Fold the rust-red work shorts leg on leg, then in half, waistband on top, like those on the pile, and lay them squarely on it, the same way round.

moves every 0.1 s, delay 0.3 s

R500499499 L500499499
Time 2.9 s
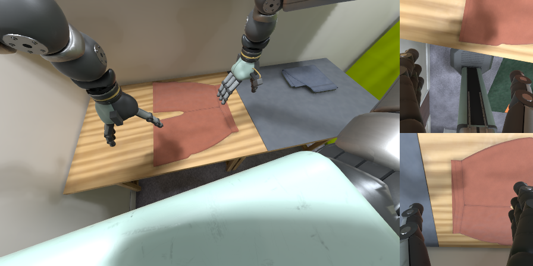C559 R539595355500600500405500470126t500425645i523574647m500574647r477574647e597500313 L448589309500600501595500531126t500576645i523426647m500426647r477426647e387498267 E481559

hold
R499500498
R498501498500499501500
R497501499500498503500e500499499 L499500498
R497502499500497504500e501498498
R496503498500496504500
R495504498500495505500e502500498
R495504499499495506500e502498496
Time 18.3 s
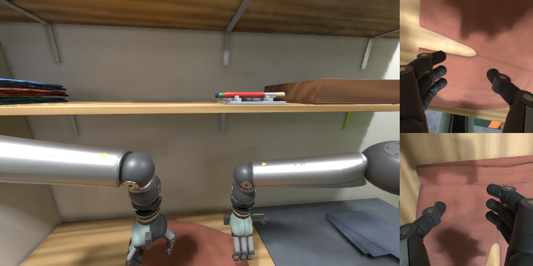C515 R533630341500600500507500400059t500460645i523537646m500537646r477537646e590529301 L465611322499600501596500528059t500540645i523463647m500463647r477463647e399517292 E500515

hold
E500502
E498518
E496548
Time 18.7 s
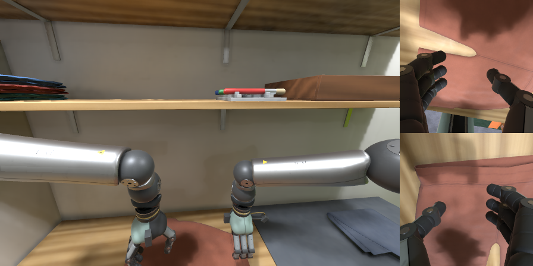C515 R533630341500600500507500400059t500460645i523537646m500537646r477537646e590529302 L465610323500600502596500528059t500540645i523463647m500463647r477463647e400516292 E500515

E493581
E491605
E491612
E492599
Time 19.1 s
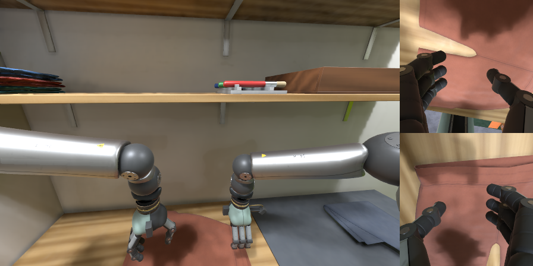C522 R532627342500600500508500400059t500460645i523537646m500537646r477537646e590526303 L464608322499600502596500528059t500540645i523463647m500463647r477463647e399514291 E499521

E495568
hold
hold
hold
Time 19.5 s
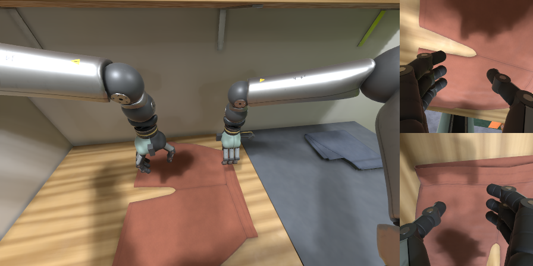C547 R528617347500600500511500401059t500460645i523537646m500537646r477537646e587516310 L460598325499600502595500532059t500540645i523463647m500463647r477463647e397504292 E497547

hold
hold
hold
R501500500 L498503501500497500500
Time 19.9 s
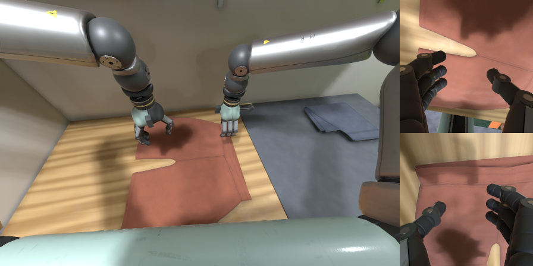C552 R528616349500600500512500401059t500460645i523537646m500537646r477537646e586515311 L460596326499600502595500532059t500540645i523463647m500463647r477463647e396502293 E497552

R501501501 L495507505500493500500
R500502502 L493509507500491500500
R500503503 L492510508500490500500
R500503503 L491510509500489500500
R501503503 L491511510500488500500
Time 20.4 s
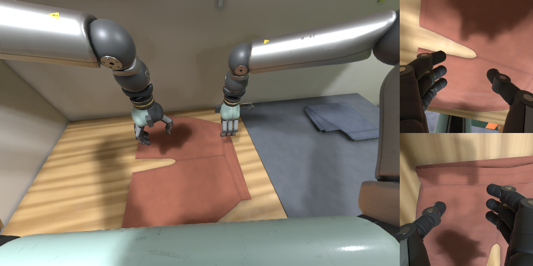C552 R528616349500600500511500401059t500460645i523537646m500537646r477537646e586515312 L458598328499600501592500538059t500540645i523463647m500463647r477463647e396504294 E497552

R501503504 L490512511500487500500
R501503504 L490513512500486500500
R500504504 L489512514501485500500
R500504505 L489513514500485500500
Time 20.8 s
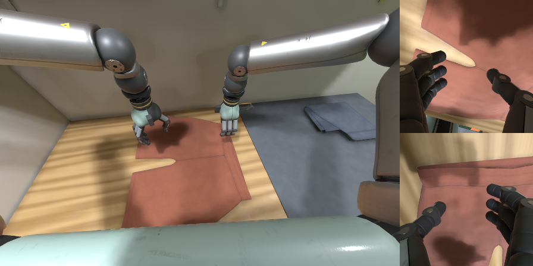C552 R528618351500600500511500401059t500460645i523537646m500537646r477537646e586516313 L455603332499600501584500554059t500540645i523463647m500463647r477463647e394508296 E497552

R501504506 L488513515500484500500
R501504506 L488513517500484500500
R501505505 L488513518500483500500
R501505505 L488513518500483500500
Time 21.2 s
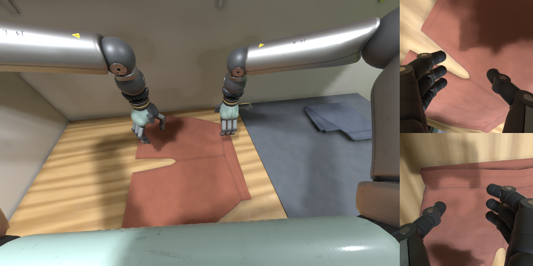C552 R528620353500600500511500401059t500460645i523537646m500537646r477537646e584518314 L450609339500600500570500571059t500540645i523463647m500463647r477463647e393513298 E497552

R501505506 L488512518501484500500e502509506
R501505506 L488511518501485500500e503508506
R501505505 L488511519500486500500e505510508
R501504506 L488511520500487500500e506511509
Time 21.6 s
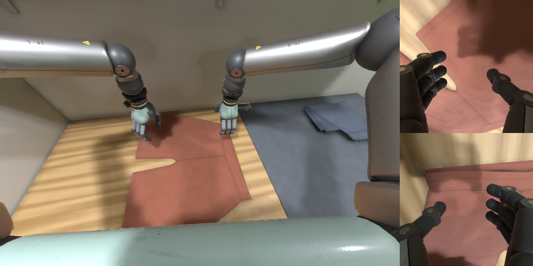C552 R529622356500600500511500401059t500460645i523537646m500537646r477537646e583519315 L444615347500600500550500587059t500540645i523463647m500463647r477463647e393518300 E497552

R501504506 L488510520501487500500
R501505505 L489510520501488500500
R501505505 L490509520500488501500
R501504505 L490508519500488501500
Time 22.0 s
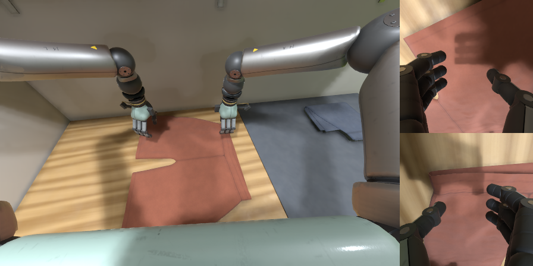C552 R529625359500600500511500401059t500460645i523537646m500537646r477537646e582521316 L439621356500600500530500595059t500540645i523463647m500463647r477463647e395522303 E497552

R501503505 L490507518501489500500
R500503504 L490507518501490500500
R500503504 L491506517500490500500
R501503503 L492506516500491500500
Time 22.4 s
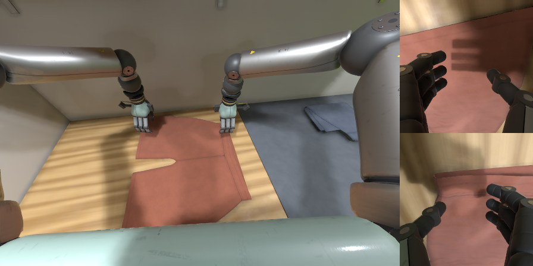C552 R529627362500600500512500401059t500460645i523537646m500537646r477537646e580523317 L434625365500600500513501599059t500540645i523463647m500463647r477463647e398526306 E497552

R501503503 L493505515501492500500
R501502503 L493504514501492500500
R500502502 L494503512501493501500
R500501501 L496503510500494501500
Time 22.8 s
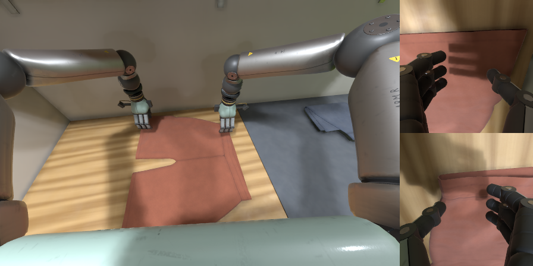C552 R529629364500600500512500401059t500460645i523537646m500537646r477537646e579524317 L431628373500600499499501600059t500540645i523463647m500463647r477463647e402530309 E497552

R501500500 L498501505
L500499501
hold
hold
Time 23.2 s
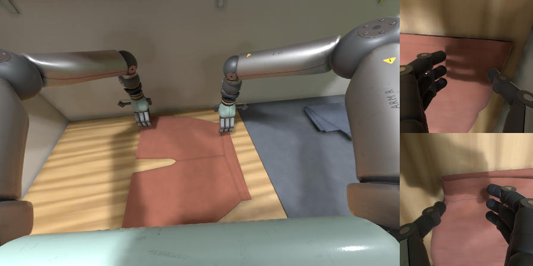C552 R529630365500600500512500401059t500460645i523537646m500537646r477537646e579525318 L428630378500600500489500599059t500540645i523463647m500463647r477463647e405533311 E497552

hold
hold
hold
R501500500 L501498498
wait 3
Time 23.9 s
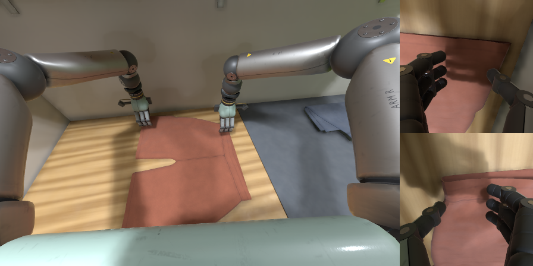C552 R529630365500600500511500401059t500460645i523537646m500537646r477537646e579525318 L428630379500600500489500599059t500540645i523463647m500463647r477463647e405532311 E497552

R500500498 L500500500
R500501497 L499502501
R501503497 L499503502
R501503497 L500503503
R501503497 L500504503
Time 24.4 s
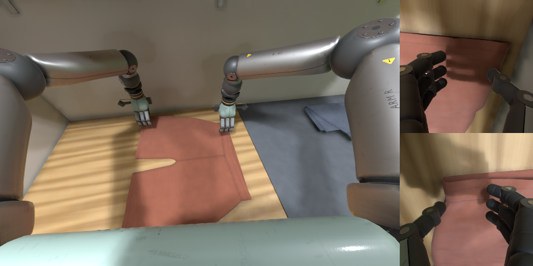C552 R530630365500600500512500401059t500460645i523537646m500537646r477537646e579525318 L428630379500600500489500599059t500540645i523463647m500463647r477463647e406533311 E497552

R500504497 L500504502
R500504497 L499503502
R501504497 L499503501
R501504497 L500504500
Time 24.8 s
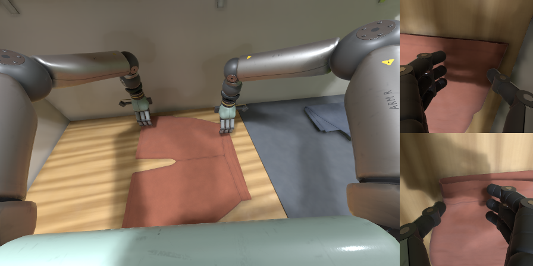C552 R530631364500600500511500401059t500460645i523537646m500537646r477537646e579526318 L428632380500600500489500599059t500540645i523463647m500463647r477463647e407534312 E497552

R500504498 L500505500
R500504499 L500505500
R500505499 L500505499
R501505498 L500505498
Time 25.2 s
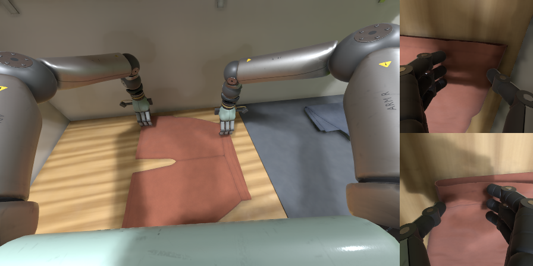C552 R530634364500600500512500401059t500460645i523537646m500537646r477537646e579527318 L428634382500600500489500599059t500540645i523463647m500463647r477463647e408536313 E497552

R501504498 L500504498
R500503499 L500503499
R500502499
hold
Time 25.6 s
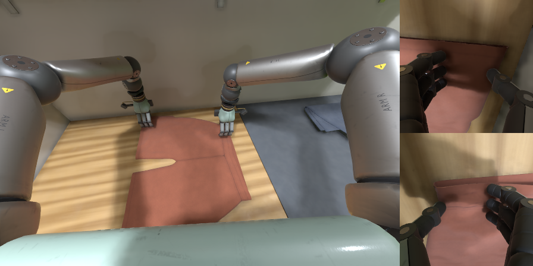C552 R530636363500600500512500401059t500460645i523537646m500537646r477537646e579528318 L427636382500600500489500599059t500540645i523463647m500463647r477463647e409537313 E497552

hold
Ri500501500m500501500
L501500498
R500501499 L501501498i500499499m500499499r500499499
R500502499 L500502499
R501502499 L500502499
hold
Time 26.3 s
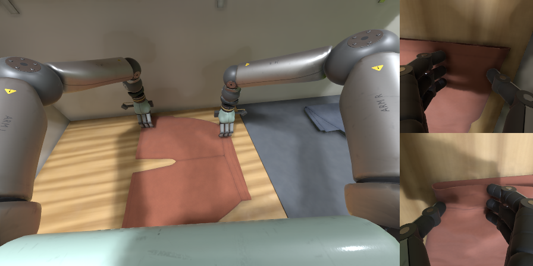C552 R530637364500600500512500401060t500460645i523537646m500537646r477537646e579529319 L428637382500600500489500599059t500540645i523463647m500463647r477463647e409538314 E497552

R500503499
Ri500501501m500501501 L500503499500500499500i500500501m500500501r500500501
R501502499
Rr500501500
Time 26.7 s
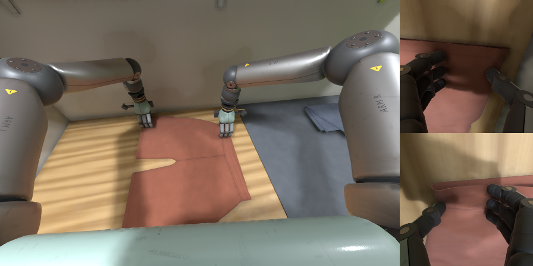C552 R530637364500600500512500401059t500460645i523537646m500537646r477537646e579529319 L428637382500600500489500599060t500539645i523462646m500462646r477462646e409538314 E497552

R501502499501501500500i500502501
R500503499t500501500 L501502498
Rm500502500
hold
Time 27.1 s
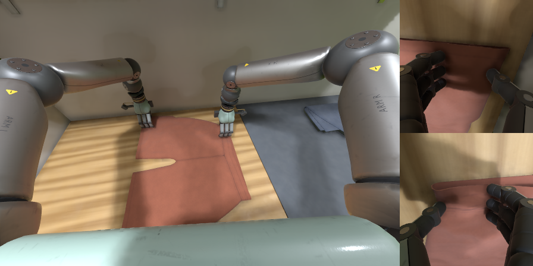C552 R530637364500600500511500401059t500460645i523537647m500537647r477537646e579529319 L427637382501600500489500599059t500539645i523462646m500462647r477462647e409538314 E497552

Ri500502500
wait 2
Rt500503500i500498500m500498500r500497500 Lt500497500i500503500m500503500r500503500
R501502497t500505500i500495500m500495500r500495500 L501503497t500495500i500505500m500505500r500505500
R501502496t500505500 L501503496
R501502497t500505500i500495500m500495500r500495500 L501502496t500495500i500505500m500505500r500505500
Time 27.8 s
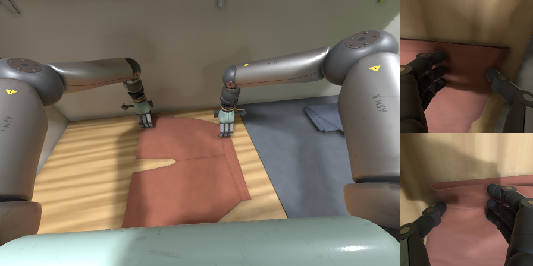C552 R530637364500600500511500401059t500461645i523537646m500537646r477537646e579529319 L427637382500600500489500599059t500539645i523463647m500463647r477463647e409538314 E497552

R501502497t500505500i500495500m500496500r500495500 L500502496t500495500i500505500m500505500r500505500
R501502497t500505499m500496500r500495500 L500503496t500495500i500505500m500505500r500505500
R501502497t500505500i500496501m500496501r500495500 L500503496t500495500i500505500m500505500r500505500
R500502497t500505500i500496501m500496501r500495500 L500503496t500495500i500505500m500505500r500505500
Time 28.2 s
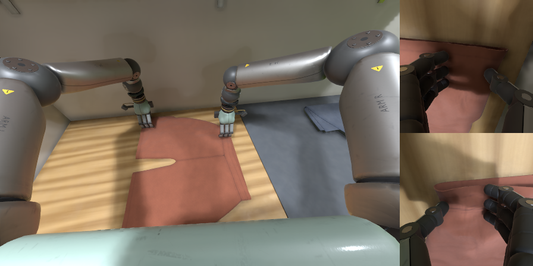C552 R530637363500600500511500401049t500466645i523532646m500533646r477532646e580529319 L428637381501600500489500599049t500535645i523468646m500468647r477468647e407538314 E497552

R500502497t500505500i500496500m500496500r500495500 L500502496t500495500i500505500m500505500r500505500
R501503496t500505500i500495500m500495500r500495500 L500502496t500495500i500505500m500505500r500505500
R501502496t500505500i500495500m500495500r500495500 L500503496t500495500i500505500m500505500r500505500
R501502497t500505500r500495500 L501503496t500495500i500505500m500505500r500505500
